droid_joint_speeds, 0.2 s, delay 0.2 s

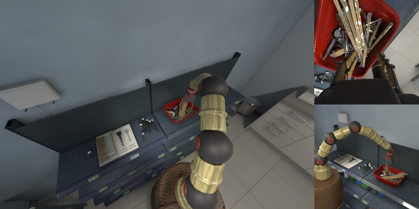R joints 22 32 26 73 0 54 17, 636 -239 149, -9 4 -100, -63 -78 3, 71. Torso joints 447. Base. Camera 57 173 957, 65 -13 -75, -20 -98 0

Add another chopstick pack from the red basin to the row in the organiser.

[-0.02, 0.02, 0.07, 0.06, 0.02, -0.11, 0.12, 0.84, 0.000, 0.000, 0.000, 0.00]
